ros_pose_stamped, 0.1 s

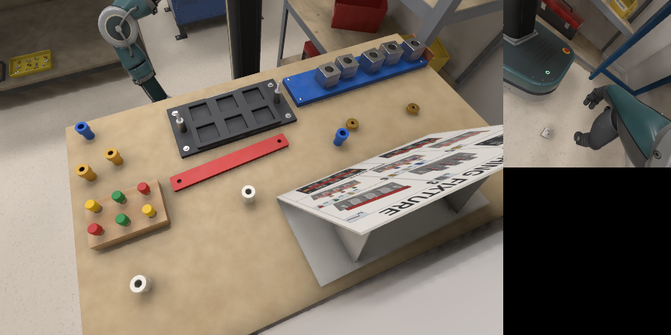R 271 -307 436, 0 0 -100, 9 100 0, 56, tips 15 11 124, 24 82 125, 7 82 125, -9 40 66, -21 39 59. Base. Camera 920 -376 1386, -43 17 -89, 37 93 0
pose: {position: {x: 0.2714, y: -0.3068, z: 0.4360}, orientation: {x: 0.046, y: 0.999, z: -0.001, w: 0.001}}
gripper: {position: 0.0558}
thumb: {thumb_x: 0.0153, thumb_y: 0.0113, thumb_z: 0.1240}
index: {index_x: 0.0239, index_y: 0.0821, index_z: 0.1251}
middle: {middle_x: 0.0066, middle_y: 0.0820, middle_z: 0.1255}
ring: {ring_x: -0.0095, ring_y: 0.0397, ring_z: 0.0659}
little: {little_x: -0.0213, little_y: 0.0389, little_z: 0.0595}
base: {forward: 0.0000, left: 0.0000, turn_left: 0.000}

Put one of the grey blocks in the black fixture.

pose: {position: {x: 0.2712, y: -0.3067, z: 0.4153}, orientation: {x: 0.046, y: 0.999, z: -0.001, w: 0.001}}
gripper: {position: 0.0553}
thumb: {thumb_x: 0.0154, thumb_y: 0.0118, thumb_z: 0.1239}
index: {index_x: 0.0239, index_y: 0.0817, index_z: 0.1251}
middle: {middle_x: 0.0066, middle_y: 0.0817, middle_z: 0.1250}
ring: {ring_x: -0.0095, ring_y: 0.0397, ring_z: 0.0660}
little: {little_x: -0.0208, little_y: 0.0390, little_z: 0.0591}
base: {forward: 0.0001, left: -0.0002, turn_left: 0.000}
